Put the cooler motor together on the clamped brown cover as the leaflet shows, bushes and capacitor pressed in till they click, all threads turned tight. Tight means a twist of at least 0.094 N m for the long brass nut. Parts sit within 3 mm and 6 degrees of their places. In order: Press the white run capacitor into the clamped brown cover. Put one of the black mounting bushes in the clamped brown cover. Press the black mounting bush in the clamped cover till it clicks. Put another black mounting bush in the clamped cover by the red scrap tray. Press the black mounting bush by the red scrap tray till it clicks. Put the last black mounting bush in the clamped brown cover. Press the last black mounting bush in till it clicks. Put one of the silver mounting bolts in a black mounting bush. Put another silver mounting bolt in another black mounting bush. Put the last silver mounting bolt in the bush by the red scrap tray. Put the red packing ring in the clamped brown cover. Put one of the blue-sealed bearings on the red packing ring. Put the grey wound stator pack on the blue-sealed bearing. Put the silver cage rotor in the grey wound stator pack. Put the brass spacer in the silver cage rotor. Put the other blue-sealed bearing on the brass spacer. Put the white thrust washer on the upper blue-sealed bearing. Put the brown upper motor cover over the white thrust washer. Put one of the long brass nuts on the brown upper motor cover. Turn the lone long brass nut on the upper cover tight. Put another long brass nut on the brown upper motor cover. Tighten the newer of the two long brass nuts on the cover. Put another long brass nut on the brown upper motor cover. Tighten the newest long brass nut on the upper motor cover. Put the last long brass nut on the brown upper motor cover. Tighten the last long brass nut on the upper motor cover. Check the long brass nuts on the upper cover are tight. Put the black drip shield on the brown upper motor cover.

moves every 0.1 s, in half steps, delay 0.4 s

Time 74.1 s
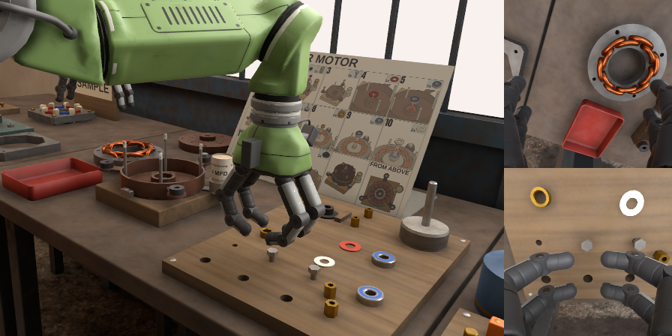C517 R507569389499600500578500438024t518480631i518520631m482520630r482480631e443501348 L417545505500600500596500472126t518574647i518426647m482426647r482574647e378495440

hold
hold
Rt500503500i500497500m500498500r500503500
R501500498t500505500i500495500m500495500r500505500
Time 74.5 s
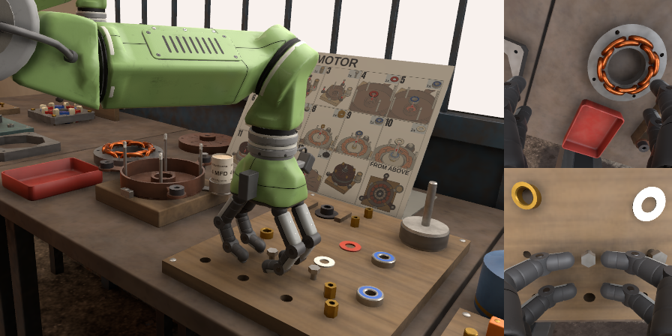C517 R507576390500600501578501438024t518480631i518520631m482520630r482480631e443503348 L417545506500600500596500472126t518574647i518426647m482426647r482574647e378495440

Ri500495500r500505500
R498500499t500503500i500495500m500495500r500505500
Rt500503500i500495500m500495500r500505500
Ri500495500m500495500r500505500
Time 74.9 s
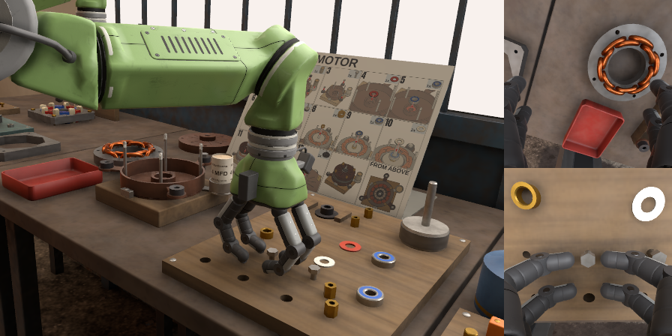C517 R507576390500600501578500438021t518482631i518519631m482519630r482481631e443503348 L417545505500600500596500472126t518574647i518426647m482426647r482574647e378495440

Rt500503500i500499500m500495500r500505500
Rt500498500m500495501r500505500
Ri500500499m500495500r500505499
Rm500495500r500505500
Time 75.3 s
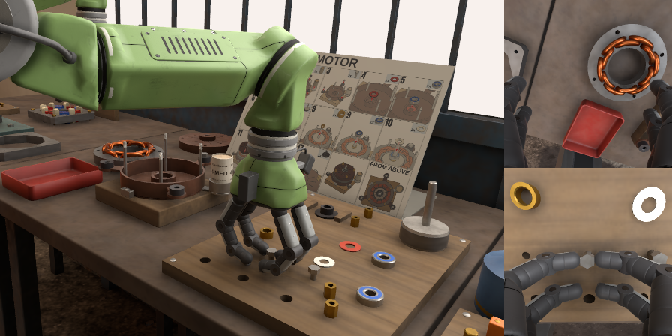C517 R507576390500600501578500438012t518486631i518513631m482514630r482487631e442503348 L417545506500600500596500472126t518574647i518426647m482426647r482574647e378495440

Rt500503498i500496498m500498498r500502498
Rt500506497i500492496m500495496r500505496
Rt500508497i500489495m500492494r500508494
Rt500507497i500490495m500492495r500508495
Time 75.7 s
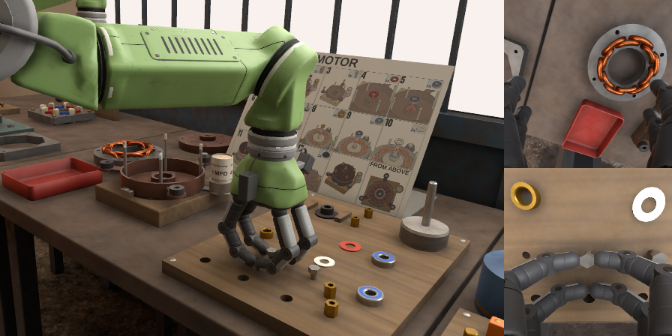C517 R507576390500600501578500438012t518485631i518513631m482508631r482493631e442503348 L417545505500600500596500472126t518574647i518426647m482426647r482574647e378495440

R499496497t500507497i500489494m500491495r500509495
R499486497
R497470501
R488454511500496500500
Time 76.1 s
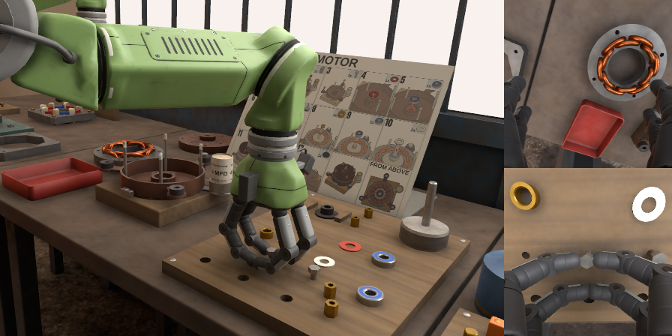C517 R507576390500600501578501438008t518487630i518511630m482506629r482494629e442503348 L417545505500600500596500472126t518574647i518426647m482426647r482574647e378495440

R473446522500492500500
R446448545497484501500
R424456567497476501500
R413464578499470502500
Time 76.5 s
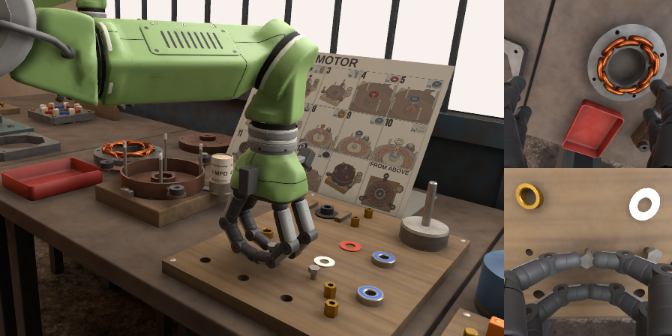C517 R507573390500600501579500438008t518487630i518511630m482506629r482495629e442502348 L417545506500600500596500472126t518574647i518426647m482426647r482574647e378495440

R410468581499470502500
R409472578499470502500e494494517 Le502498501
R414474576501472503500
R432478561501476503500
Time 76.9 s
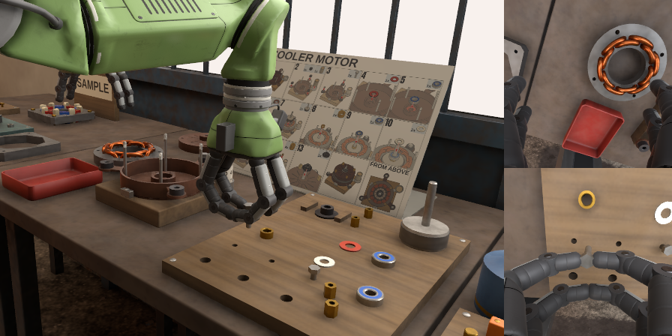C517 R495561401501600500587499450008t518487630i518511630m482506629r482495629e438497348 L417545505500600500596500472126t518574647i518426647m482426647r482574647e378495440

R451484542501482503500
R473490522
hold
R498500499
